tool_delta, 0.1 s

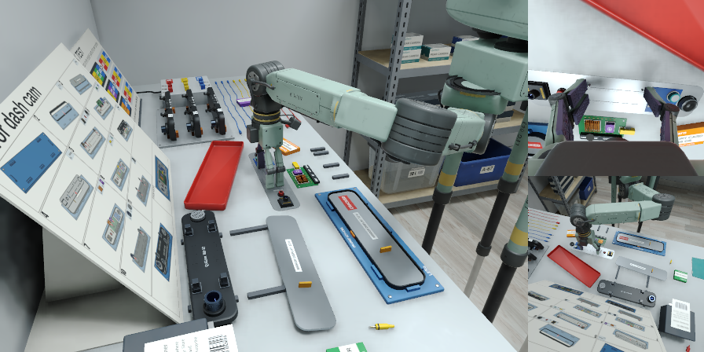R 0 493 826, 0 100 0, -34 0 94, 90. Base. Camera 507, -1 52 86, 100 2 0

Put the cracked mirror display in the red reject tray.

R500499484500500500511 B500500500
